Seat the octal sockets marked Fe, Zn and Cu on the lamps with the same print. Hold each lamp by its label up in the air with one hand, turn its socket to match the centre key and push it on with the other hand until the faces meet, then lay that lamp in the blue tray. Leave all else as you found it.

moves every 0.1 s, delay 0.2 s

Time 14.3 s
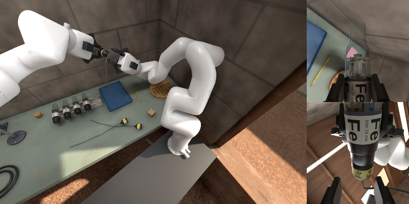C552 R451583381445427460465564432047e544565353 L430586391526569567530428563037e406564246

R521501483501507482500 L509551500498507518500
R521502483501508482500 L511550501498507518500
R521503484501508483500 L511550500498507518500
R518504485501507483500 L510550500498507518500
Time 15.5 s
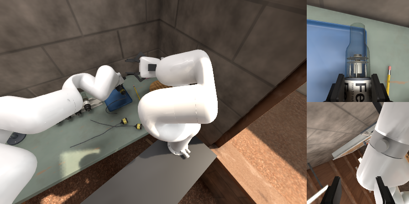C552 R468592370402487484499580440047e507561289 L442645392490581558581473552037e419574258

R503512501501506487500 L506519503
R502508501500504490500 L504512502500500500510
R501504500500502494500 L501505501500500500507
R500502501
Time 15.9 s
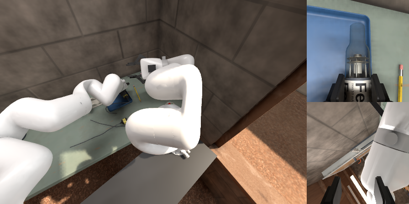C552 R469597371400506493509580441047e499569280 L444656393489581558582474551037e422580263

hold
hold
hold
hold
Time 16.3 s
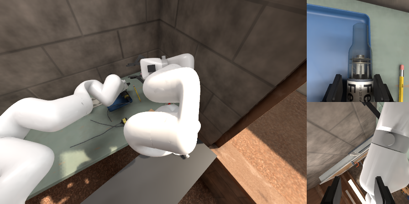C552 R469598371401510494512579441047e497571279 L444657393490581558582474551044e422580263

hold
R499502498500501498500 L497493498
R498506495499502495500 L494485496
R496511491498502489500 L488470493499500500500
R495516489497503485500e485528479 L482464489497500501500
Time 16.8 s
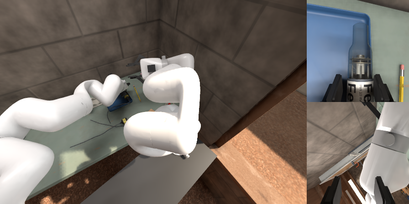C552 R469599371401511494512579440047e497571278 L444656393489581557582475551044e422580263

R493518487497503482500e484534476 L470467482496500501500
R493521486497504481500e486537475 L460477477495501501500
R493521485497504480500e490537476 L452490473494501501500
R493521485497504480500e492537478 L450497471493501501500
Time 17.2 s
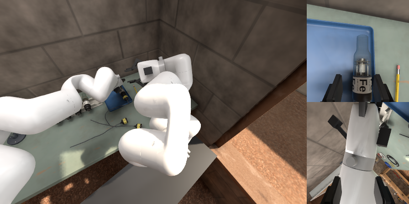C552 R467604367404529497524574437047e492581271 L437644389489582556582476552044e418572257

R494520486497504480500e495535481 L449502470493501501500
R494521486497504480500e496533484 L448503469493501502500
R494520485497504480500e498532486 L447501470494501502500
R494520485497504480500e499530488 L449501470494501501500
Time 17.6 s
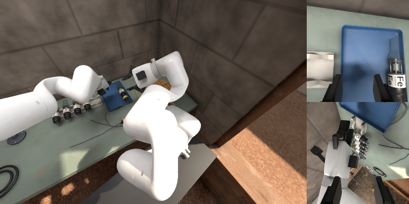C552 R465612361415553501539562432047e489596262 L418641378488586549584482552044e410564248

R494520485497504480500e500527490 L448502470494501501500
R494521486497503480500e501525492 L447502469494501501500
R494521485497503481500e501522493 L448502470494501502500
R495520485497504481500e501520495 L448501470494501502503
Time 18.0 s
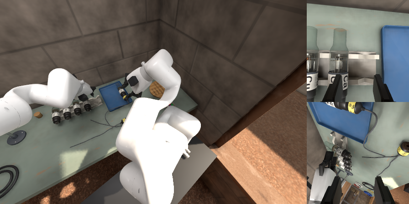C552 R462620355433574502550547427047e488608257 L397642366487590542585488552044e405559239

R495519485497504480500e501518496 L448501470493501501503
R495520486497504480500 L448501470493501501503
R494520485496504480500e505507495 L449501471494501501500
R495519485496504480500e508499493 L454502473495501501500
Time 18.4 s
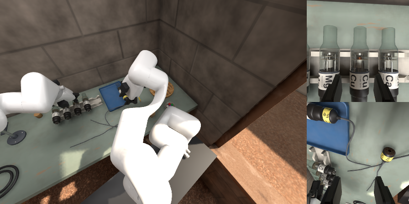C552 R460628349455589502556530423047e489616254 L376642354485592535586494551047e402557233

R495519485497504481500e505499496 L465501479496500501500
R494519485497503481500 L477500487497500501500
R495519485497504480500 L489501493
R495518485497504480500
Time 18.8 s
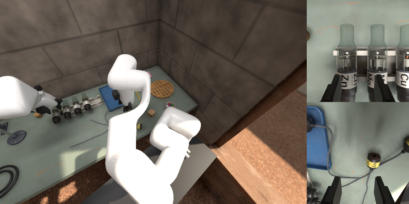C552 R458636344480598499557510419047e491618252 L358643343485594529586499551047e399556230

R495518486497504481500
R495517487497503483500
R496513490497502487500
R498508493498501491500e494504505
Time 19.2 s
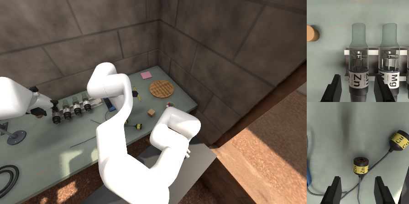C552 R456644338507600495553492415047e489620253 L355643341484595527586500550047e399556229

R499504497499501496500
hold
R500500500
hold
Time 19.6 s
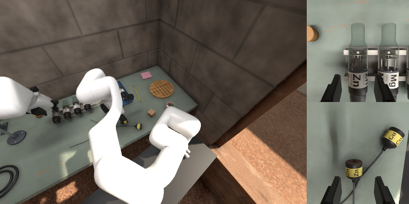C552 R455648334521598492549483415047e487622255 L355643341484595527586500550047e399556229

hold
R500504500 L500504500
R500509500 L501509499
R500517500 L501517498
R500521500500501500500 L501520498
R500523500 L501520499
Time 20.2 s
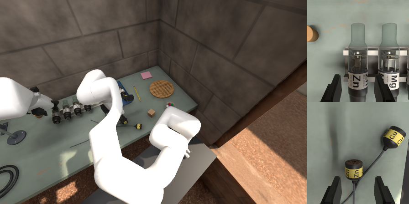C552 R455649334520598492549483415047e488623254 L355644341484595527586500550047e399556230

R500520500e502513498 L501518500
R500513500 L500513500499500500500
R500508500500500500500 L499508500
L500502500500500500500
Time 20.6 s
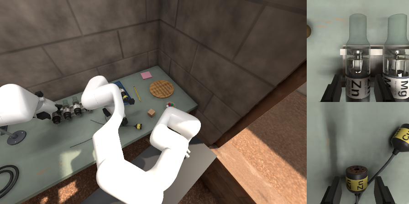C552 R455657335521598492548483414047e489627253 L356652341484595527586500550047e398557232

hold
hold
R500500500500500500460 L499500500500500500460
R500500500500500500460 L499500500500500500460
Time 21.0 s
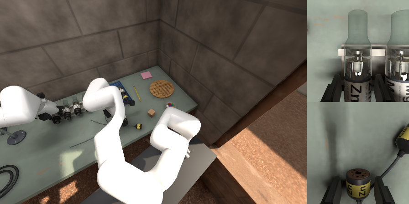C552 R455660335521598492548483414047e489628253 L356654341484595527586500550047e397558233

R500500500500500500460 L500500500500500500460
R500500500500500500464 L501501500500500500490
L500500500500500500490
L500500500500500500490
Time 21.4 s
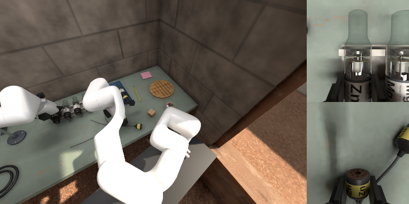C552 R455660335521598492548483414031e489628253 L355654341484595527586500550037e397558233

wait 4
R500493500 L500498500
R500486500 L500494500
R499477500501498502500 L500487500
R499474501501496504500e501489499 L501480501
R498474501502492509500e505492496 L504476502501500499500
